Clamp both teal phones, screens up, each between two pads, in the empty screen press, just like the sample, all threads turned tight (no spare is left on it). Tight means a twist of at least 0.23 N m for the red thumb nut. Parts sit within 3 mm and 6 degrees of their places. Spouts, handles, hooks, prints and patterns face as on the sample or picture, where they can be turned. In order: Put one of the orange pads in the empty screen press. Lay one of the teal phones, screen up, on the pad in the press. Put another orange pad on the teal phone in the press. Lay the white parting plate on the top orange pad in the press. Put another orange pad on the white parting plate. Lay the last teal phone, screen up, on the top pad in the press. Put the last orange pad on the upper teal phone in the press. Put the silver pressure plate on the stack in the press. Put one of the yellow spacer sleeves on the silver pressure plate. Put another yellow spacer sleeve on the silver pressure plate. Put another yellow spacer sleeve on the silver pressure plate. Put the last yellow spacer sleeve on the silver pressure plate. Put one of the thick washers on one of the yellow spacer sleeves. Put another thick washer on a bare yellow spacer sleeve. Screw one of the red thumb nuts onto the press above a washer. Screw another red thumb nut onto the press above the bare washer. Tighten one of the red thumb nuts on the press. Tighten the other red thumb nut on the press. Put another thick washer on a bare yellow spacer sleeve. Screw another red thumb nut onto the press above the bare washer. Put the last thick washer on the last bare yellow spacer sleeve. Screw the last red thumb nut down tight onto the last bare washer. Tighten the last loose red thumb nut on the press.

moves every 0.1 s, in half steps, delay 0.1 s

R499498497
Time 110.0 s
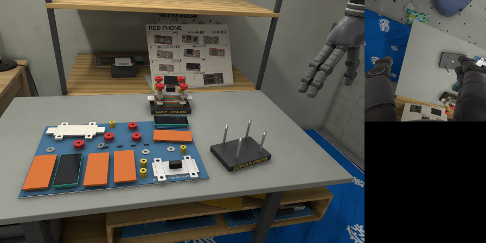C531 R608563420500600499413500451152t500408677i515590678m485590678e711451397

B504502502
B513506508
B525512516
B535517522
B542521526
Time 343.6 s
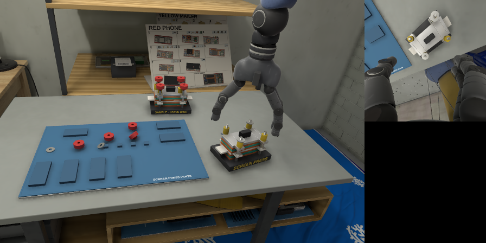C531 R550587404500600500596500472146t500415678i515582679m485583679e646468438

hold
Rt500499500
R493498501500506500500t500509500i500491500m500491500
R479498504500512500500t500513500i500488500m500488500
R457496511500528500500t500511500i500489500m500489500
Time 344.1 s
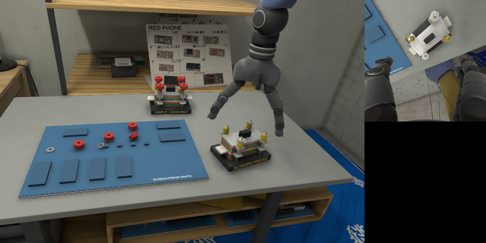C531 R550587404500600500596500471152t500410677i515588679m485588678e646468438

R430496518500550500500t500509500i500490500m500489500e443496507
R412498526500570500500t500507500i500489500m500489500e424498508
R407498528500582500500t500506500i500489500m500489500e422504509
R409496527502588501500t500506500i500489500m500489500e427508507
R413496525501588503500t500506500i500489500m500489500e433510506
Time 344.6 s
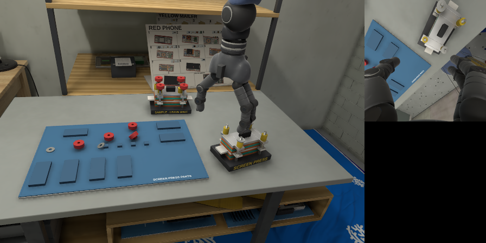C531 R532587410501600499571499429120t500427677i515569678m485569678e629467440

R418498523501588503500t500507500i500489500m500489500e436504501
R421496522502588501500t500508500i500489500m500489500e431482492
R423498523502588501500t500509500i500489500m500488500e434488491
R423496523503588502500t500509500i500489500m500488500e437506497
R426500523501588503500t500509500i500488500m500488500e443524503
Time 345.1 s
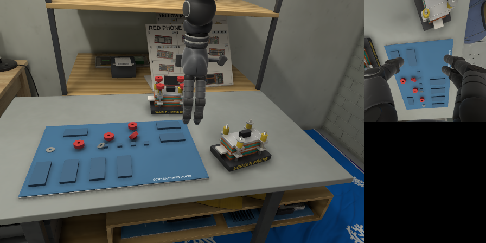C531 R510587417501600499498500400092t500438677i515552678m485552678e610465439

R427504521501588503500t500509500i500488500m500488500e443526503
R428508522502590501500t500509500i500488500m500488500e437520497
R427514521502590501500t500511500i500489500m500489500e431506489
R424516522502588501500t500512500i500494500m500494500e432512490
R426522523502588501500t500512500i500495500m500496500e436532496
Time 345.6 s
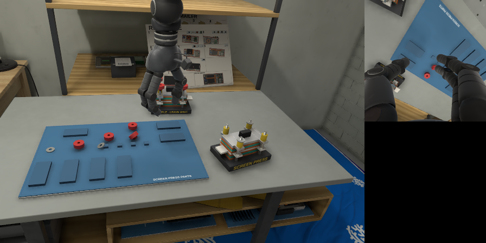C531 R491590424501600499426500433060t500452677i515535679m485534678e592468438

R426530523501588503500t500512500e436554501
R426538523501588503500t500503499i500496499m500497499e434560500
R426544523502586501500t500504500i500500499m500500499e433564497
R425550520502582501500t500503500e425538483
R433548518502570501500i500501500m500501500e431530480
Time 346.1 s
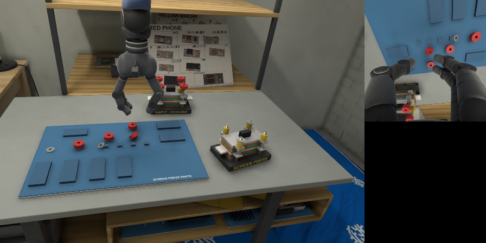C531 R471599431501600499400501506042t500465677i515529678m485529678e574480437

R443538516503556502500e446534486
R459530512503538502500
R476520507501522503500
R487508502501512503500
R496500500
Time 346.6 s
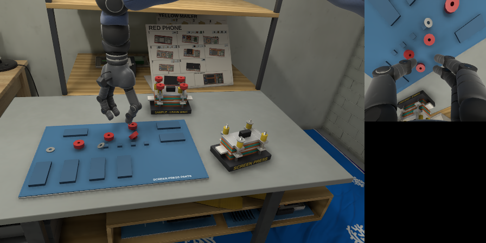C531 R458609435501600499413501549040t500468677i515530678m485531678e561487433

R497498498
hold
hold
hold
hold
hold
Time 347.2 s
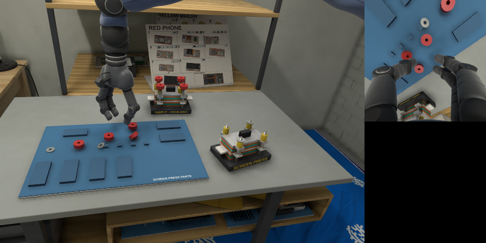C531 R457609436500600500414500551040t500468677i515530678m485531678e561488433

R501504498500504500500
R502514501500508500500
R503520502500510500500
R503520502500512500500
R502516501500510500500
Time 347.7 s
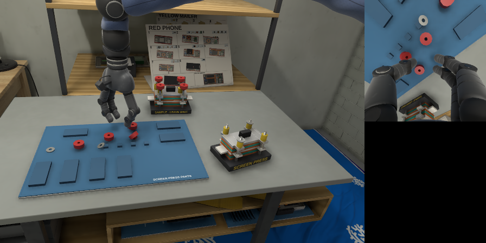C531 R458613436500600500417500556040t500468677i515530678m485531678e561490434

R501514498500508500500
hold
R501500498
hold
R499498497
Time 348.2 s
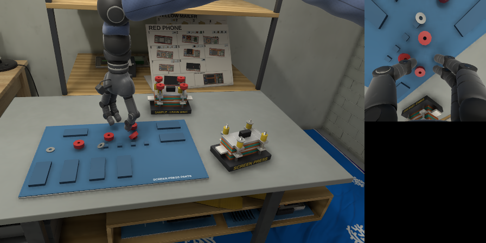C531 R458616437500600499420500560040t500468677i515530678m485531678e561493435

hold
R503498495
R506496494
R509496491
R509496491
R509498491e500498500
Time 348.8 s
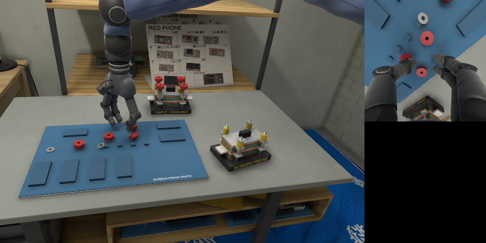C531 R459616436500600500420500560040t500468677i515530678m485531678e562493435

R508498490
R509498489
R510498490
R509498491
R509496491
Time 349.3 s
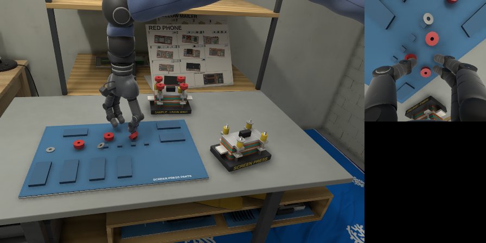C531 R462616434500600500420500560040t500468677i515530678m485531678e564492436

R508498490
R508498490
R509498491
R509496491
R510496490
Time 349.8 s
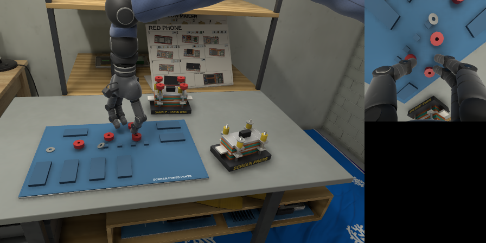C531 R464616432500600500420500560040t500468677i515530678m485531678e566492437

R509498489
R508498490
R507498492
hold
hold
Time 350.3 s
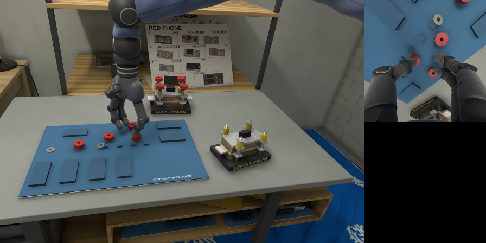C531 R466616431500600500420500560040t500468677i515530678m485531678e568492437

hold
R499490497
R501482498
R501474498
R500472496
R500476496
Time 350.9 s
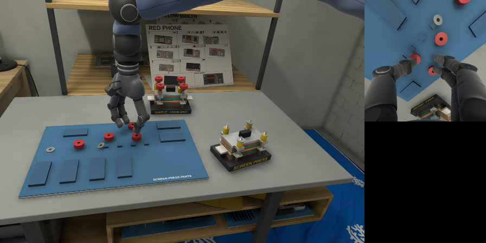C531 R466613431500600499420500560040t500468677i515530678m485531678e569490437

R499482497
hold
R498492499
Re493496496
R499496497
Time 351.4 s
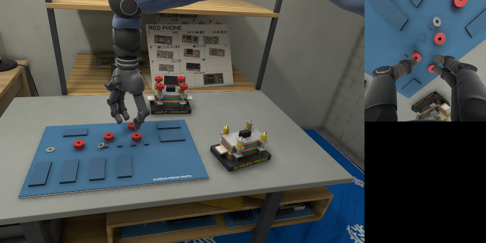C531 R466610430500600499420500560040t500468677i515530678m485531678e569489437

hold
hold
hold
R500498500503490499500
R501500503503476499500
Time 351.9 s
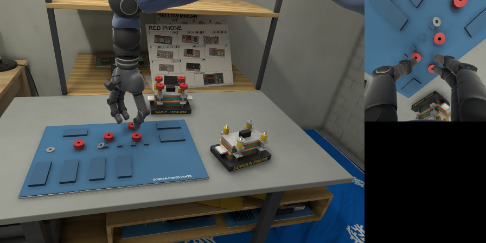C531 R466609431500600500420500559040t500468677i515530678m485531678e569488437

R500500504500452500500
R500500509500432500500e492486493
R499498511500420500500e490476490
R500500512500414500500e488476489
R501500510500412500500e488478489
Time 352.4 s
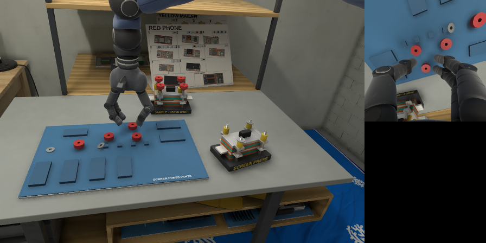C531 R466610433500600500400500509040t500468677i515530678m485531678e568483435

R500500509500412500500e487474486
R498498508502412501500
R500500509503410499500
R500500509501410498500
R501500507500412500500e482476483
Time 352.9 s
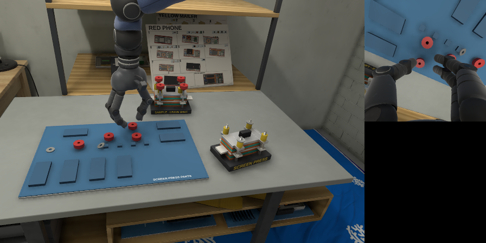C531 R466611436500600500425500434040t500468677i515530678m485531678e565476432

R500500509500410500500
R500498509500410500500
R500500509500410500500e479476479
R500498509502412501500e481476480
R500498509502416501500e496508503
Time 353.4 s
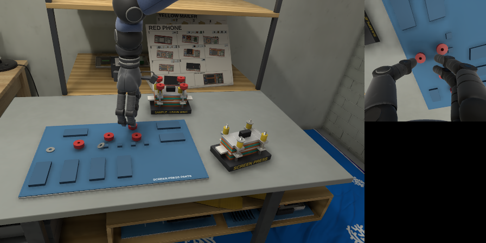C531 R466612439500600500496500400040t500468677i515530678m485531678e561468427

R501500510500422500500e513544526
R502502513500434500500e517554530
R500502509500448500500e511550525
R499498502503464499500e505538516
R500498500503478499500
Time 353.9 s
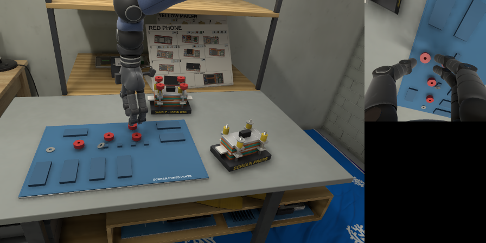C531 R466612442500600499554499416040t500468677i515530678m485531678e564474431

R499498497500490500500e501522507
R499498497500496500500e501528510
hold
hold
hold
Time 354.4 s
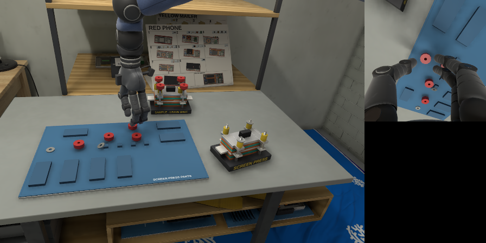C531 R466613443500600500560500420040t500468677i515530678m485531678e565479433

hold
R499496497
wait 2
R500508500
R500520500
R498530499
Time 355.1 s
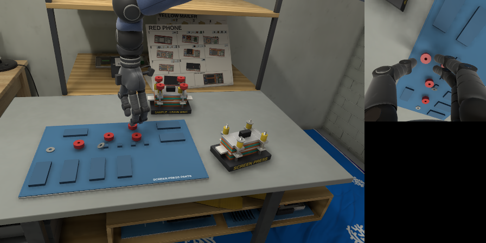C531 R466613443500600500560500420040t500468677i515530678m485531678e565479433

R499530497
R499524497
R501514498
hold
hold
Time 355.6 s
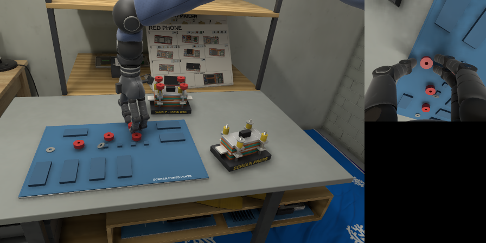C531 R466620443500600500560500420040t500468677i515530678m485531678e564484434

R499498497
hold
Rt500505499i500497500m500497500
Rt500506499i500496500m500496500
Rt500506500i500496501
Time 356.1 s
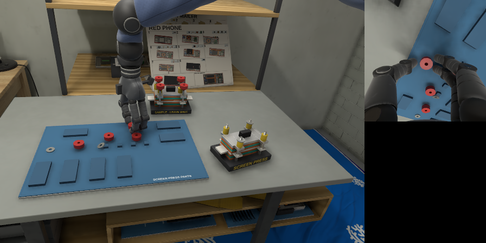C531 R466621443500600500560500420036t500470677i515529678m485529678e564484434

Rt500504500i500496500m500496500
Rt500504500i500495500m500496500
Rt500505500i500495500m500496501
Ri500495500m500496500
Rt500499500i500495500m500499500
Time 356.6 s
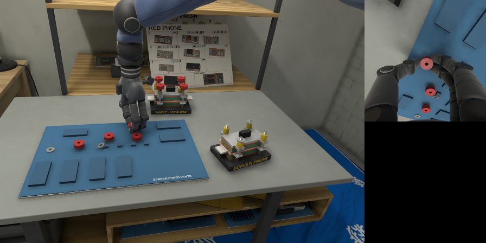C531 R466621443500600500560500420024t500477677i515523678m485524678e564484434

Rt500503499i500497499m500497499
Rt500509497i500495498m500494498
Rt500511496i500494498m500493498
Rt500508497i500495498m500495498
Rt500508498i500493498m500494499
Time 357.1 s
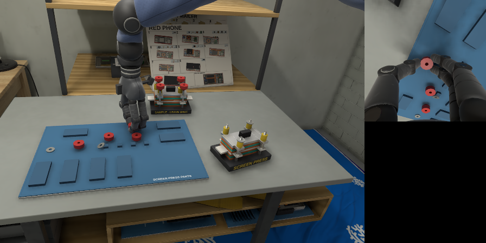C531 R466621443500600500560500420021t500479676i515521678m485523678e564484434

Rt500508498
Rm500493498
R499496497t500509497
R499492497
R499482497
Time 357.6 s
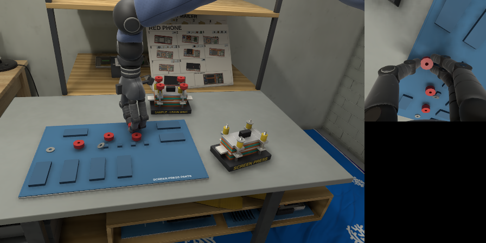C531 R466621443500600500560500420020t500479676i515521678m485522678e564484434

R501464498i500492498
R501442498
R499416497e509454489
R503400495500496500500i500492497m500493498e511442485
R510392494500480500500e519432483
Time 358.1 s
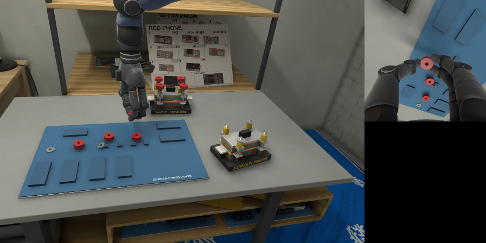C531 R466607443500600500560500420020t500479676i515521678m485522678e566477433

R524394493498462499500t500510496
R549408491499448497500t500511496i500491497m500492498
R570426489501440498500
R589452483500432500500m500492497e584460510
R601474483498426499500e594484520
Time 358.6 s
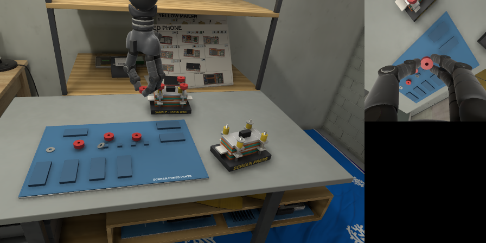C531 R478584441500600501587501451020t500479676i515521678m485522678e578457429

R608490482499422497500e595490519
R606496481499420497500e597506522
R605496481499418497500e598506521
R606500481499416497500e598504513
R605498481501414498500e601516515
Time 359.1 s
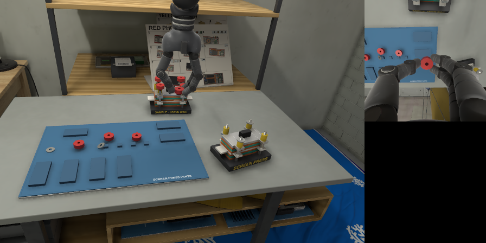C531 R506582437500600500598500521020t500479676i515521678m485522678e606454434

R606498481501414498500e603518512
R608498482499418497500e602506502
R608500482499420497500e598498493
R606502481499422497500e601506492
R604504482499428497500e606536502
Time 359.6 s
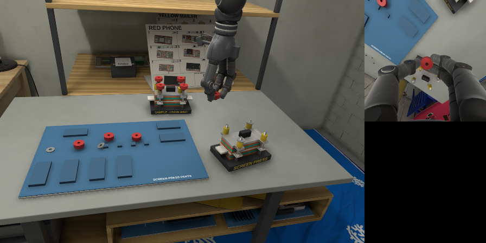C531 R534582433499600501557500582020t500479676i515521678m485522678e633455434

R599506482499436497500e604548503
R593508485499446497500e594536495
R576508487499458497500e575522489
R557506488501470498500
R537504491501480498500
